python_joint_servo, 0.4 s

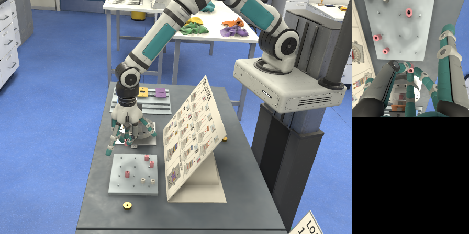R joints -1 48 92 0 39 70, 639 14 84, 0 0 -100, 36 -93 0, 10, tips 0 -12 147, 98 -32 141, 8 11 146, -8 11 146, -99 -32 140. Torso joints 803. Base. Camera 911 1027 793, -35 -79 -50, -93 37 8
arm.servo_j([-0.021, 0.845, 1.610, 0.006, 0.681, 1.215])
arm.gripper.move(0.010)
arm.move_thumb(0.000, -0.012, 0.147)
arm.move_index(0.098, -0.032, 0.141)
arm.move_middle(0.008, 0.011, 0.146)
arm.move_ring(-0.008, 0.011, 0.146)
arm.move_little(-0.099, -0.032, 0.140)
torso.move(0.803)
base.move(0.000, 0.000, 0.000)

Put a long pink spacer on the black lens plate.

arm.servo_j([0.055, 0.661, 1.716, 0.006, 0.767, 0.874])
arm.gripper.move(0.000)
arm.move_thumb(0.000, -0.004, 0.141)
arm.move_index(0.100, -0.033, 0.140)
arm.move_middle(0.003, 0.005, 0.142)
arm.move_ring(-0.003, 0.005, 0.142)
arm.move_little(-0.094, -0.031, 0.143)
